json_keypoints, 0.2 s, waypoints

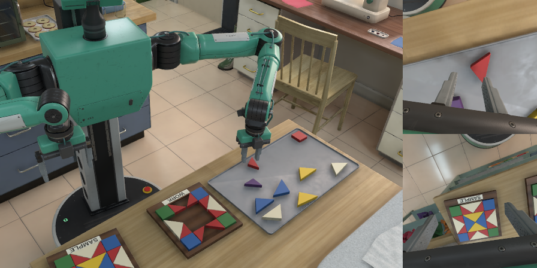R 442 -233 1042, 0 0 -100, 0 100 0, 110. L 454 395 835, 0 -1 -100, 23 97 -1, 41. Base. Camera 1351 -374 1853, -67 41 -62, 50 86 4
{"right": {"points": [442.7, -232.8, 1162.3, 442.5, -297.8, 1042.3, 442.5, -167.8, 1042.3]}, "left": {"points": [453.1, 396.4, 954.7, 460.7, 424.6, 834.4, 446.5, 365.4, 835.0]}, "base": [0.0, 0.0, 0.000]}

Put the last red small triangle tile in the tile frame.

{"right": {"points": [443.0, -232.9, 1161.9, 442.7, -297.9, 1041.9, 442.8, -167.9, 1041.9]}, "left": {"points": [448.9, 410.8, 945.7, 454.6, 440.0, 825.5, 442.5, 380.3, 825.8]}}
